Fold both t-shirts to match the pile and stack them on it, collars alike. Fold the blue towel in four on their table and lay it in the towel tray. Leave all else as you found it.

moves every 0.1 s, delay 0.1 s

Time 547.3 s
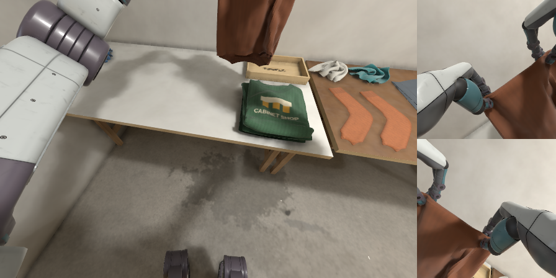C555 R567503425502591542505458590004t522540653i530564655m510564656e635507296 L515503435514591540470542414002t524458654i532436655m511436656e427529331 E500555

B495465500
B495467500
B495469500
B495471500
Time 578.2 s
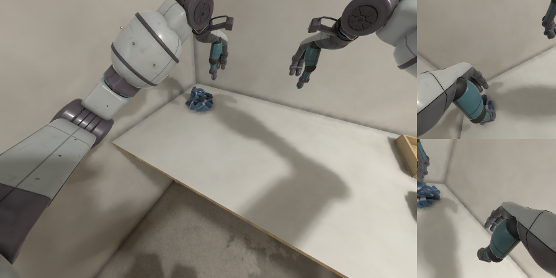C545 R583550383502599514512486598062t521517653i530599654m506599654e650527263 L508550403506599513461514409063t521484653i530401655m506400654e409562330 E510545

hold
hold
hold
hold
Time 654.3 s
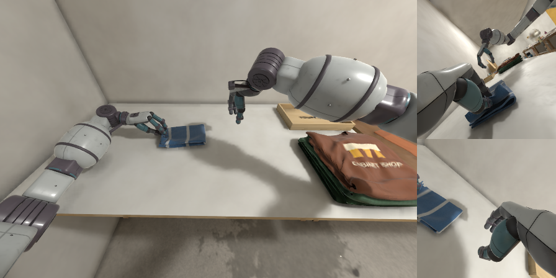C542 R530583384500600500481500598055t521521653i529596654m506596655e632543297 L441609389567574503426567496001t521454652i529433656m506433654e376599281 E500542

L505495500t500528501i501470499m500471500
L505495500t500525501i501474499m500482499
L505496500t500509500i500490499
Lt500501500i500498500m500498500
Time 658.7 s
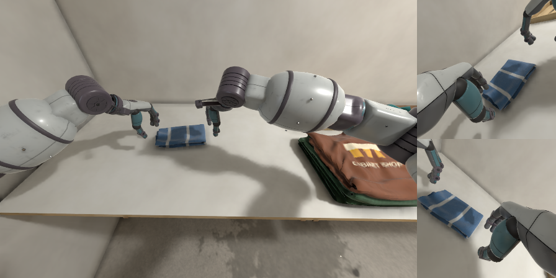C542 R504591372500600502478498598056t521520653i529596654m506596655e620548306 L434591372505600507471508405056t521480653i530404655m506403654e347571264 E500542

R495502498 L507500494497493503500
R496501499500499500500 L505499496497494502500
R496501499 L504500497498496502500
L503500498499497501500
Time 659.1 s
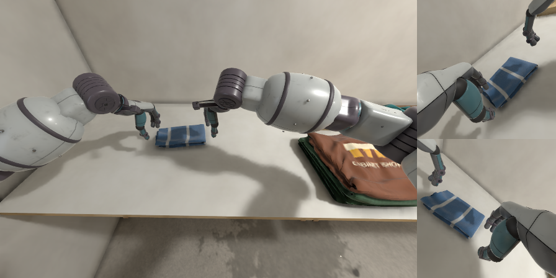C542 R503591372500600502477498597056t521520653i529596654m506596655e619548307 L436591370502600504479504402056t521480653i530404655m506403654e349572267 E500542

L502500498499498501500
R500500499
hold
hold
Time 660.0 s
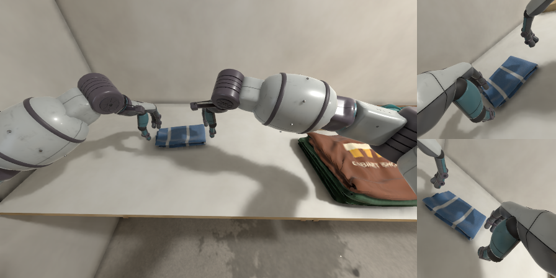C542 R500592372499600502476497597056t521520653i529596654m506596655e617549308 L438592370500600503481503402056t521480653i530404655m506403654e350573269 E500542

R484513508502495501500e492505504 L510514505502500500500
R484514508502494501500 L510515505502500500500
R485517506502494501500 L510516504502500500500
R487519506502494501500 L508518504502500499500
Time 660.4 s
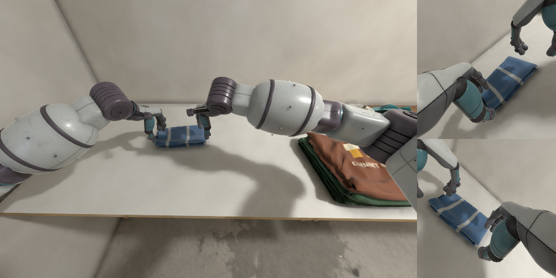C542 R493599376498600505468495594056t521520653i529596654m506596655e613553310 L442599372501600506481506402056t521480653i530404655m506403654e353577271 E500542

R490521505502494501500 L507520503502500499500e501508497
R492521503502495501500 L505522501
R495522502501497501500 L503522500501500500500
R496523502e498510499 L503522500
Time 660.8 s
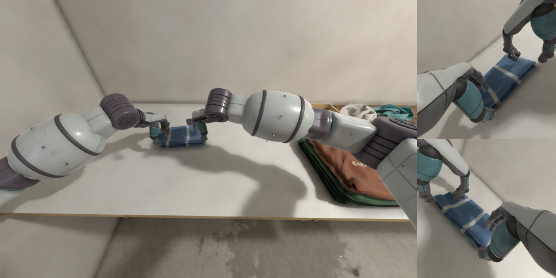C542 R490607377497600507461492592056t521520653i529596654m506596655e611558310 L445608373502600507481507402056t521480653i530404655m506403654e354580269 E500542

R498523501 L501522500
R499521501 L501520500
R499516500 L500515500
R500510500 L500510500
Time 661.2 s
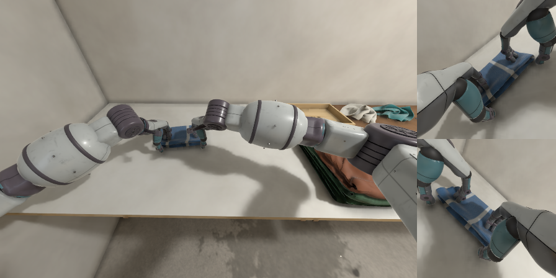C542 R489615378497600507461492592055t521520653i529596654m506596654e610562310 L445615373502600508481508402056t521480653i530404655m506404654e354584268 E500542

R500507500
Ri501501500 L500507500
hold
Ri501501501 Lm500501501
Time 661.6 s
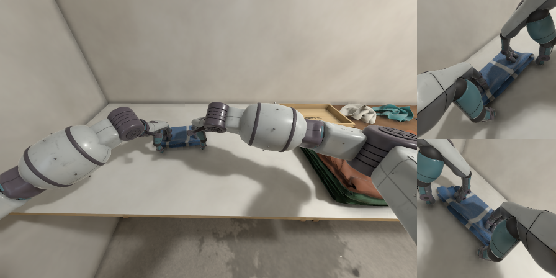C542 R489616378496600508461491592055t521520653i530596654m506596654e610562310 L445615373502600509481510402056t521480653i530404655m506403654e354584268 E500542

Rt500502501i500499501m500499501 Lt500497500i500502500
Rt500505500i500496500m500496500 Lt500494500i500505500m500504501
R499506502i500495500 L500507501m500505500
R499506502t500505500i500494500m500495500 L500507502t500495500i500505500m500505500
R499506502t500504500 L500507502t500496500i500505500m500505500
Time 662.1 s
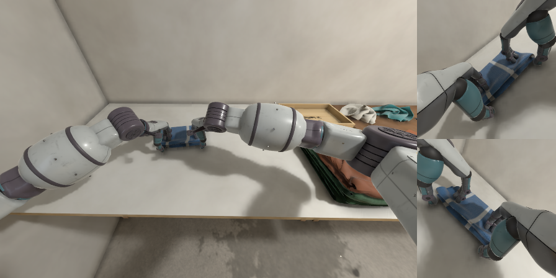C542 R489616379496600509461491592047t522525653i530592655m506593654e610563310 L445615374502600510481510402048t521475653i530407655m506406654e354584268 E500542

R499506502i500494500m500496501 L500507502t500496500i500505500m500499500
R499506502t500503500i500494500m500496501 L500507502t500496500i500505500m500499500
R499506502t500503500i500494500m500496501 L500507502t500496500i500506500
R499506502t500504500i500493499m500495500 L500507503t500496500i500506500
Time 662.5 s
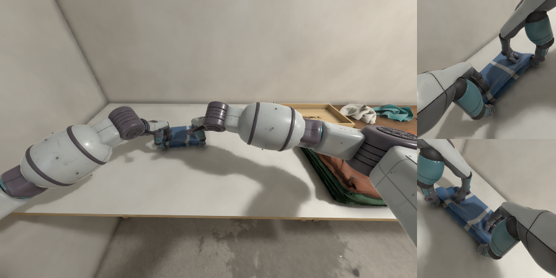C542 R488616380496600509461490592040t522529653i529588655m506589654e609563310 L445615375502600510481510402041t521470653i530410655m506408653e355584269 E500542

R499506502t500504500i500493499m500495500 L500507503t500496500i500501500
R499507502t500504500i500493500m500495500 L500507503t500496500
R499506502t500504500m500495500 L500507503t500496500
R499506502t499504500i500494500m500495500 L501507503t500496500
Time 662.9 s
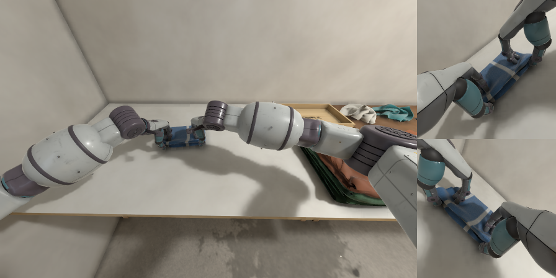C542 R488615381496600509461491592030t522533653i529583655m506584654e609563311 L446615376502600509481510402035t522466653i530412655m506409653e355585269 E500542

R499507502t499504500i500498499 L501507504t500496500
R499507502t500504500m500495500 L500507504t500496500
R499507502t500504500 L500507504t500496500
R499507503t500505500m500501500 L500507504t500496499
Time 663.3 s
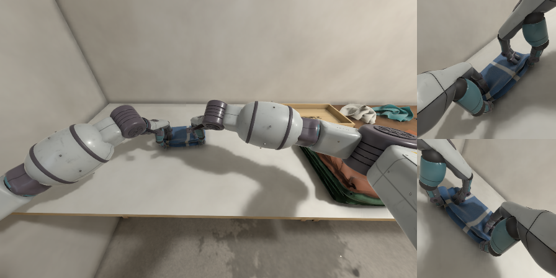C542 R487615382496600508461491592024t522537653i529581654m506580654e608563311 L446615377502600509481509402030t522461654i530413654m506409653e356585270 E500542

R499507503t500505500i501501500 L501507505t499496499
R499507503t500506500 L501507505t499496500
R499506504t499506499 L500507505t500498500
R499506504t499507499i500503501 L500507504t500498500
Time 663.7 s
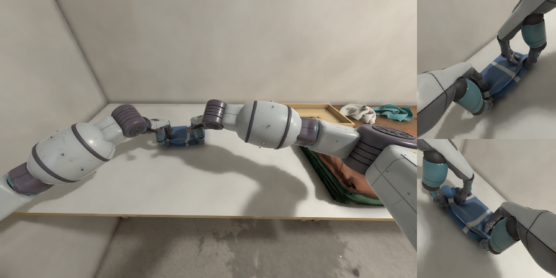C542 R487616383496600508461491592019t522541654i530580654m506581653e607563312 L446615378502600509481509402026t521457653i529413654m506409653e357585271 E500542

R499506504t499507499 L500507505t500497500
R499506504
R499506504t500506498i500498500m500500501 L500507504t500497500
Rt502518493i500489497m500495499e499497501 Lt500497500
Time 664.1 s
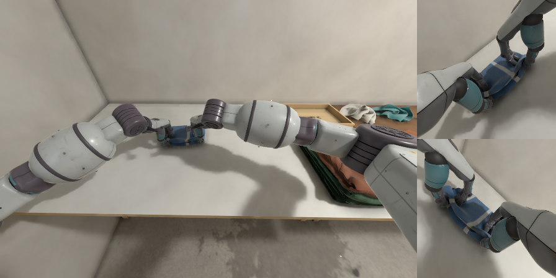C542 R487615383496600508461491592016t522544654i530580654m506581653e607563312 L446615379502600509481509402023t521455653i530413654m506409653e357585271 E500542

Rt503530487i500482494m501491497 L500507503t500496500
Rt504532486i500480493m501491497
R500507502499500499500 Lt500496499
Rt502526488 Lt500496499
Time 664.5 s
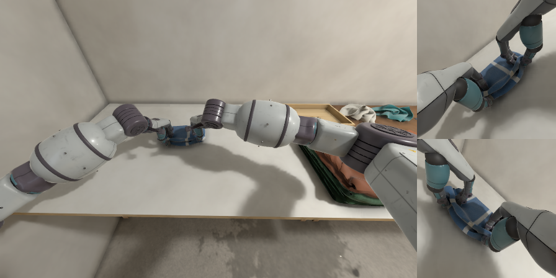C542 R486616384496600508461491592006t523552651i530577653m506578653e606562312 L446615379502600509481509402020t522452653i530413654m506409653e357585272 E500542

Rm500492498 Lt500496500
Rt502526488
hold
Rt502527487m500492497 Lt499495499
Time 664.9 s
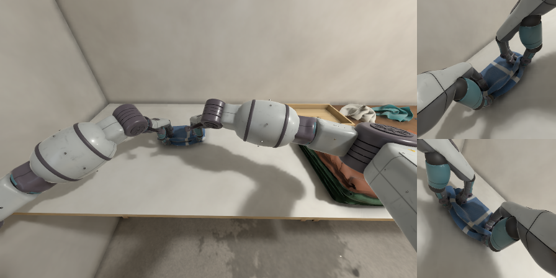C542 R486616384497600508461491592005t523552651i530577653m506578653e606562312 L446615379502600509481509402017t522449654i530413654m506409653e357585272 E500542

Lt500488496i500507499m500502501
Lt502476489i500515496m500506499
Lt504468484i500522494m501510498
R501506501 L499506501
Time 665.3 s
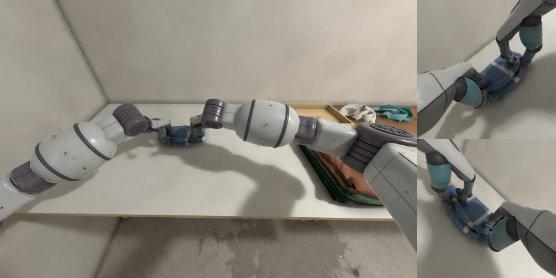C542 R486616384497600508461491592005t523552651i530577653m506578653e606562312 L446615379502600509481510402007t523441651i530415654m506412653e357585272 E500542

R501505501 Lt503473486
R501504501 L499505500
R501504501 L500504500
R501503501 L500503500
R501502501 L500503500
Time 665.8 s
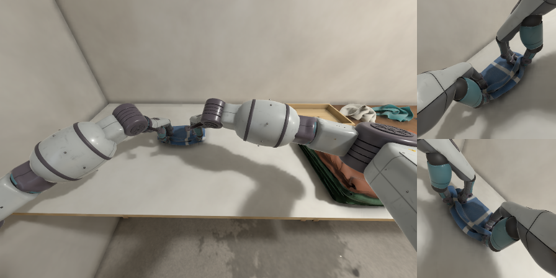C542 R486615384497600508461491592005t523552651i530577653m506578653e606561312 L446615379502600509481509402006t523440651i530416654m506412653e358585272 E500542

L499502500
R501501501 L499502500
L500502500
R501501500 L500501500
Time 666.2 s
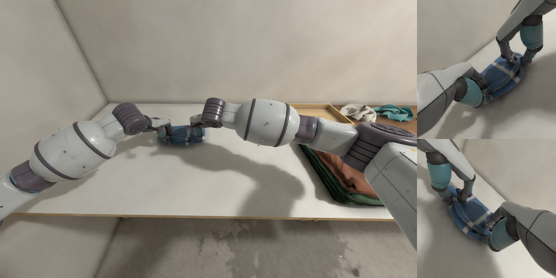C542 R487615384497600508461492592005t523552651i530577653m506578653e606561312 L446615379502600509481509402006t523440651i530416654m506413653e358585272 E500542

R501501500 Lm500507498
hold
R500500500 L500501500
R500499500 L500499500
R500497501 L500498500i499520494
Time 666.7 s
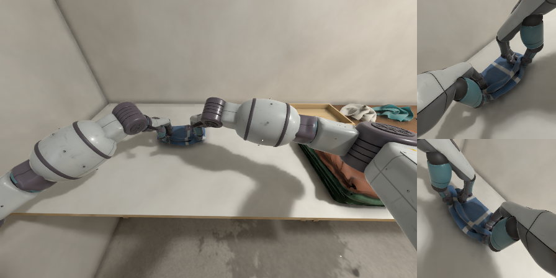C542 R487615383497600507461492592005t523552651i530577653m506578653e606561312 L446614379502600508481508402005t523440651i530416654m506413653e358585272 E500542

R500495501 L500496499
R500493500 L500494499
R500492499 L499492500e498493502
R500491500 L500490500
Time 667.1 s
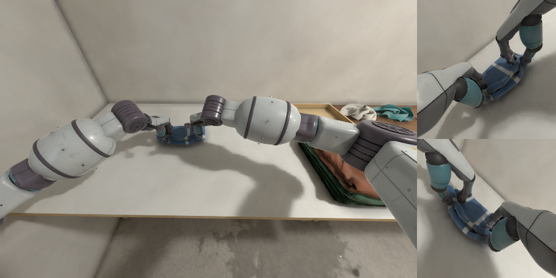C542 R487612383497600507461492592005t523552651i530577653m505578653e607560312 L446612379502600508481508402005t522440651i529416654m506414653e357583272 E500542

R500489500 L500488500
R500489500 L500488500
R501488500 L500489500
R500489500 L500490500
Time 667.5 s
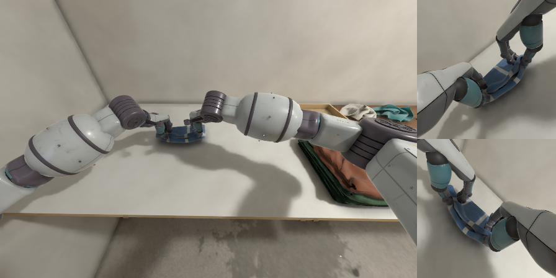C542 R487608383497600507461492592005t523552651i530577653m505578653e607558312 L446608379502600508481508402005t522440651i529416654m506414653e357581273 E500542

R500491500 L500491500
R500494500 L500493500
R500497500 L500497500
hold
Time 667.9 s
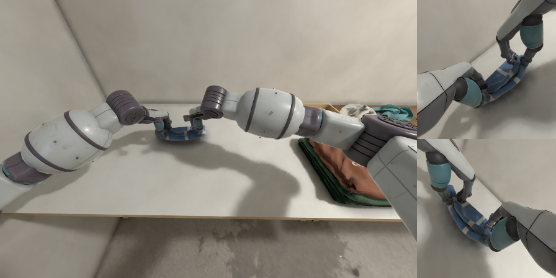C542 R487605383497600507461492592005t523552651i530577653m505578653e607557313 L446604379502600508481508402005t522440651i529416654m506414653e357581274 E500542

hold
R500498500 L500498500501500500500
R500494500501500501500e502495500 L500494500
R501488500502500501500e504493500 L500488501502500500500
R502483501503500501500e505492499 L500483502503500499500
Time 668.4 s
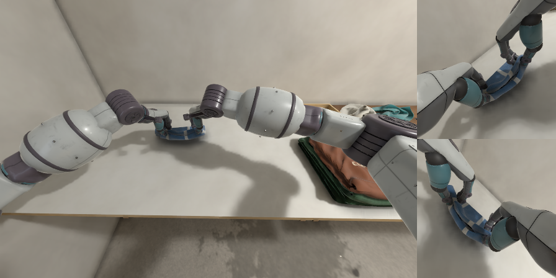C542 R487603383496600508461491592005t523552651i530577653m505578653e608555313 L446603379502600509481509402005t522440651i529416654m506414653e357580274 E500542

R502478502504500502500e505492499 L501479502504500499500
R503474504505500502500i499481493m501492497 L502476504505500499500
R504475504505499502500 L504476505505500499500
R504475506505500502500 L504475507506500499500
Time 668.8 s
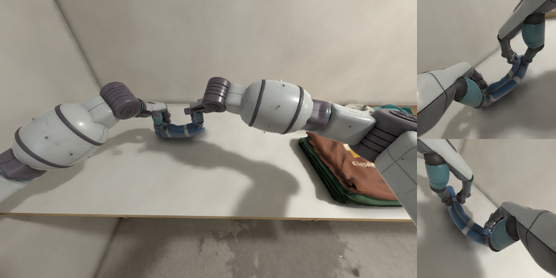C542 R488594385494599514462485591005t523552651i530577653m506578653e610552312 L447594380503599515481515403005t522440651i529416654m506413653e357578276 E500542

R505477507505500502500 L505476508506500499500
R506477508505501502500 L505477509505501499500e501493506
R507478510505501502500 L506478511505502499500
R508479511504502502500e506490498 L507479513505502499500
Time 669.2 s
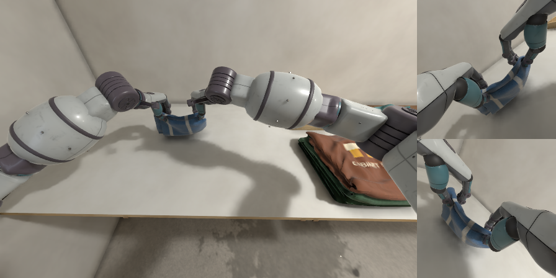C542 R490584388491597521463477590005t523553651i530577653m506578653e612549311 L449584384505597522481523405005t522439651i529416654m506413653e358576278 E500542

R509481512504502502500 L509482514505502499500
R510482514504502501500 L509482516505501499500
R511484515504501501500 L510484517504501499500
R511485515504501502500 L510485517504501499500
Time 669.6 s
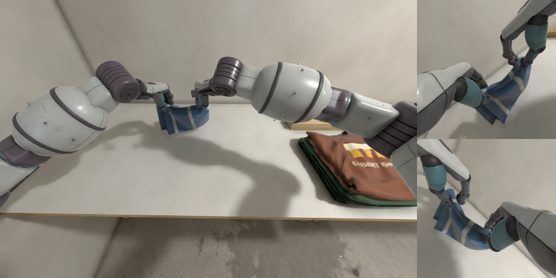C542 R493577393490596526465472590005t523553651i530577653m506578653e614547310 L452577390506596528479528406004t522439651i529416654m506413653e361575282 E500542

R511488514504501502500 L510487516504502499500m500507498
R509490512503501501500 L509490515
R506493509503501501500 L506494511503501500500
R503495506 L503496507
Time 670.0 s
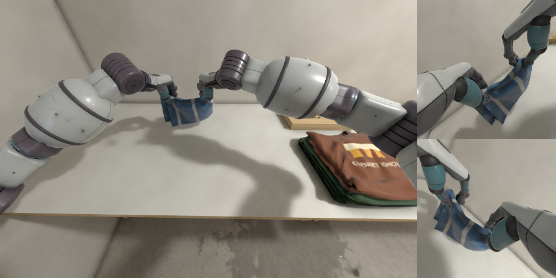C542 R497572399489595531467467589005t523553651i530577654m506578653e616546309 L456572397508595532477533408004t522439651i529415654m506413653e365575287 E500542

R502499503 L502498502
hold
hold
hold
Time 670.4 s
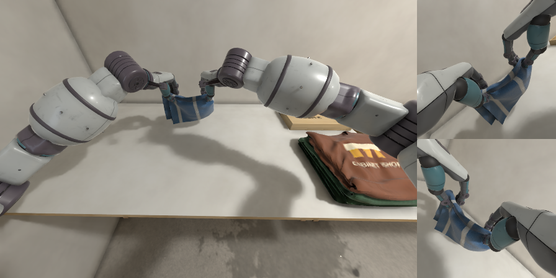C542 R498570401488594532468466588005t523553651i530577654m506578653e616546309 L457570398508594533477534409004t522439650i529415654m506413653e367575288 E500542

hold
hold
hold
hold
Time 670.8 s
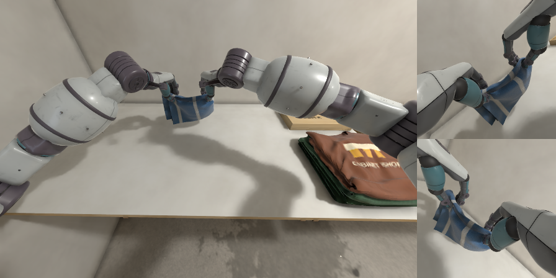C542 R498570401488594532468466588005t523553651i530577654m506578653e616546309 L457570398508594533477534409004t522439650i529415654m506413653e367575288 E500542

hold
hold
hold
hold
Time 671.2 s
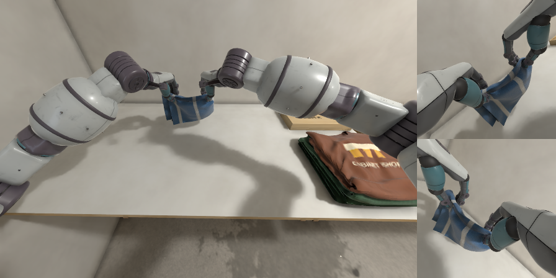C542 R498570401488594532468466588005t523553651i530577654m506578653e616546309 L457570398508594533477534409004t522439650i529415654m506413653e367575288 E500542

hold
hold
hold
hold
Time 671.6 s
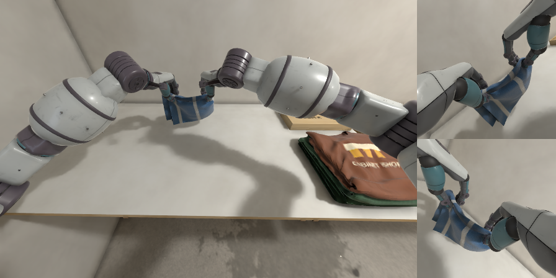C542 R498570401488594532468466588005t523553651i530577654m506578653e616546309 L457570398508594533477534409004t522439650i529415654m506413653e367575288 E500542

hold
hold
hold
hold
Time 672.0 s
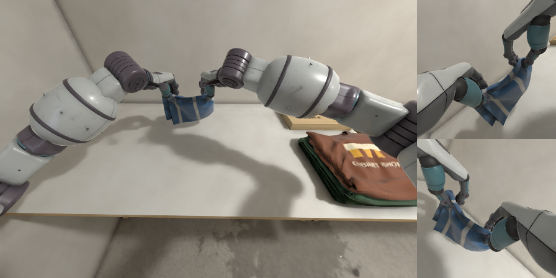C542 R498570401488594532468466588005t523553651i530577654m506578653e616546309 L457570398508594533477534409004t522439650i529415654m506413653e367575288 E500542

hold
hold
hold
hold
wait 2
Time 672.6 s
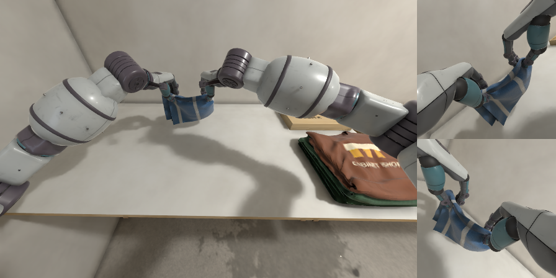C542 R498570401488594532468466588005t523553651i530577654m506578653e616546309 L457570398508594533477534409004t522439650i529415654m506413653e367575288 E500542

hold
R501499502 L501499503
R503498505 L503499506
R507497510 L507497511
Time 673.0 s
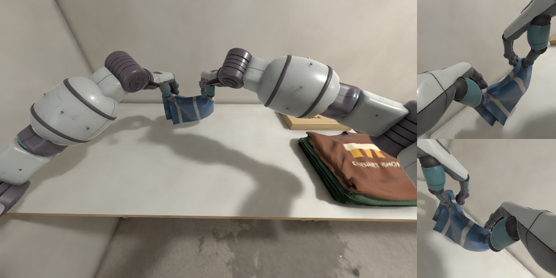C542 R499570402488594532468466588005t523553651i530577654m506578653e616546309 L458570400508594533477534409004t522439650i529415654m506413653e368575289 E500542

R511497515501501500500e502495499 L510497516501501500500
R514495520 L513495521
R515495522 L515495523
R515495523500501501500 L516494524501501499500
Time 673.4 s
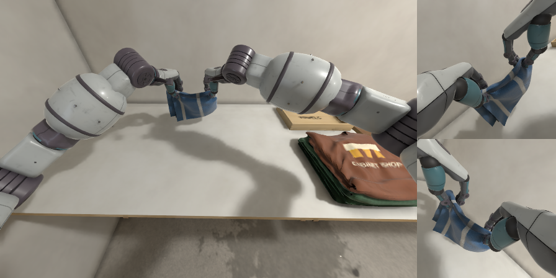C542 R504569409489594533469465588005t523553651i530577654m506578653e617544309 L463569407509594534476535409004t522439650i529415654m506413653e374575295 E500542

R515495523501501501500 L516495524e518495517
R515494523501501500500 L515495524501501500500
R515494523501501500500e498494502 L515494524501501500500
R515494523e499494501 L515494524
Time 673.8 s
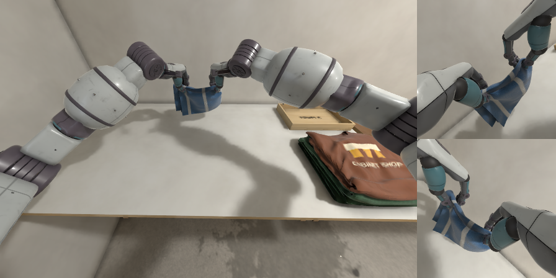C542 R510566419489594533470465589005t523553651i530577654m506578653e616543309 L469567418510594534475535410004t522439650i529415654m506413653e382572303 E500542

R515495523502501500500e499496501 L515494524502501500500
R515495523 L515494524
R515494523501501500500 L515495524502501500500
R515494523501501501500 L516494524
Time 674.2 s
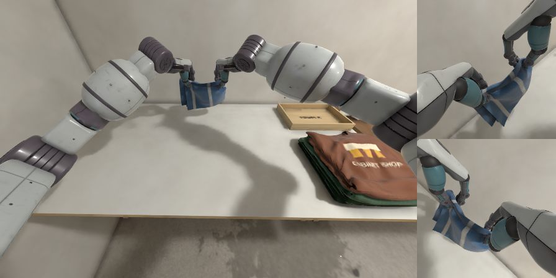C542 R515564427489593534471464589005t523553651i530577654m506578653e616541310 L474564426510593535474536410004t523439650i529415654m506413653e389570307 E500542

R515495522 L515495523
R514495520501501500500 L514494521501501499500
R512495517501501500500 L512496518
R508496513 L508496514
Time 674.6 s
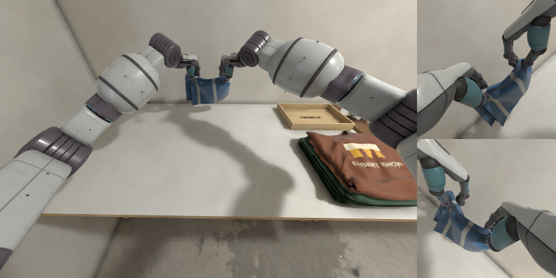C542 R521562436489593535472464589005t523553651i530577654m506578653e613541311 L480563436511593535473536411004t523439650i529415654m506413653e398567313 E500542

R505498508e499496501 L504497509502500500500
R502499503501501500500 L502499503
R501499501
hold
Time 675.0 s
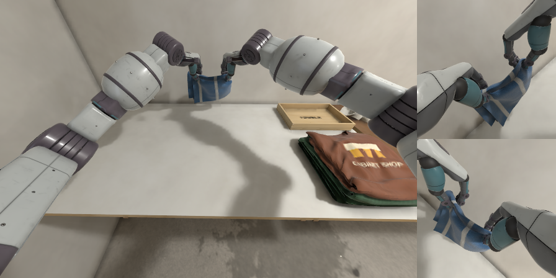C542 R523561439489593536473463589005t522553651i530577654m506578653e613539312 L482562439511593536473538411004t523439650i529415654m506413653e402566315 E500542

hold
hold
B500499500
B500497500
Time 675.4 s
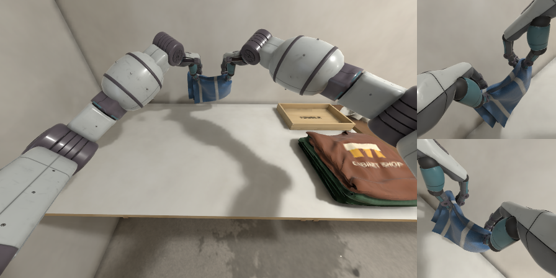C542 R523561439489593536473463589005t522553651i530577654m506578653e613539312 L482562439511593536473538411004t523439650i529415654m506413653e402566315 E500542

B500495500
B499492500
B499489500
L501499500 B499487500
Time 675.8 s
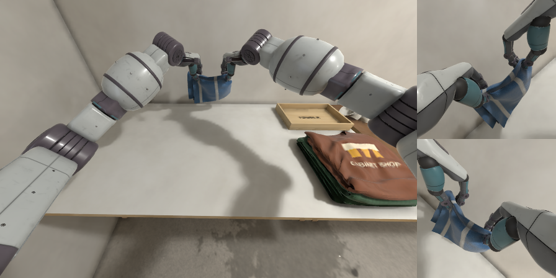C542 R523561439489593536473463589005t522553651i530577654m506578653e613539312 L482562439511593536473538411004t523439650i529415654m506413653e402566315 E500542

L501499500 B499485500
B499483500
B499480500
B499478500
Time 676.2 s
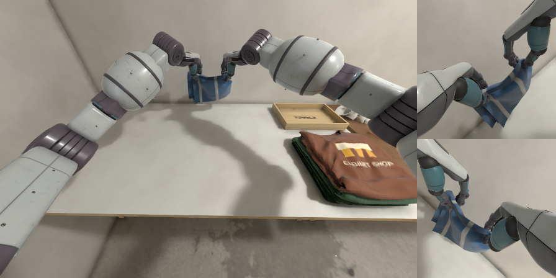C542 R523561439489593536473463589005t522553651i530577654m506578653e612539312 L482562439511593536473538411004t523439650i529415654m506413653e401566315 E500542

B498476500
B498474500
B498472500
B498470500
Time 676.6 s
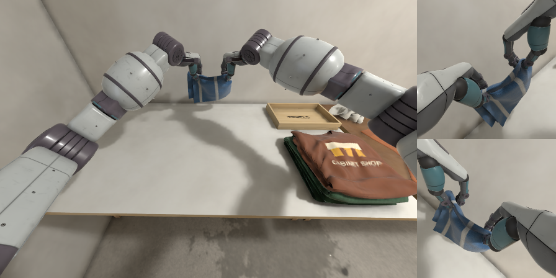C542 R523561439489593536473463589005t522553651i530577654m506578653e613539312 L482561439511592536473538411004t523439650i529415654m506413653e402566315 E500542

B498469500
B498467500
B498466500
B497464500
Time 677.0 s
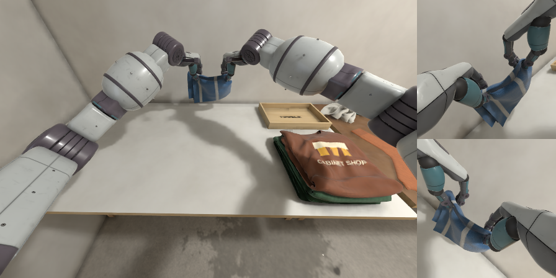C542 R523561439489593536473463589005t522553651i530577654m506578653e611539312 L482562439511593536473538411004t523439650i529415654m506413653e400566315 E500542

B497463500
B497461501
B498460500
B497460500
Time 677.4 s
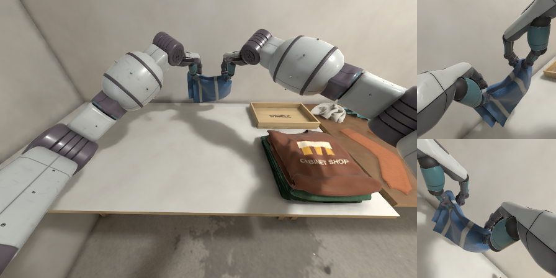C542 R523561439489593536473463589005t522553651i530577654m506578653e613539312 L482561439511592536473538411004t523439650i529415654m506413653e402566315 E500542

B497459500
B497458500
R500499499 B497458500
B497458500
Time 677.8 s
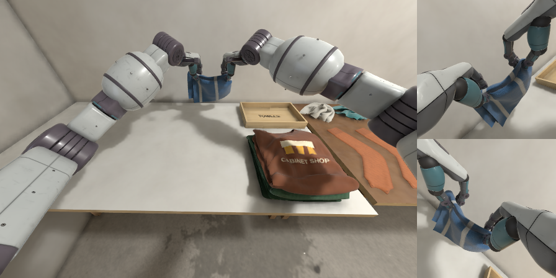C542 R523561439489593536473463589005t522553651i530577654m506578653e611539312 L482561439511592536473538411004t523439650i529415654m506413653e400566315 E500542

B497457500
B498457500
B497458500
B497458500
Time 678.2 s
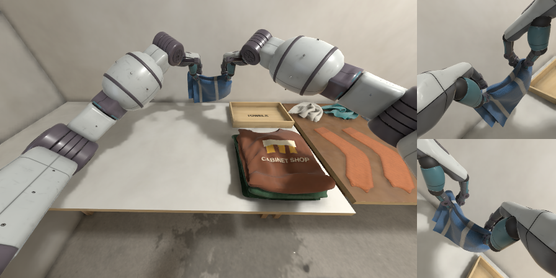C542 R523561439489593536473463589005t522553651i530577654m506578653e613539312 L482561439511593536473538411004t523439650i529415654m506413653e402566315 E500542

B497458500
B498458501
B497459501
B497460500
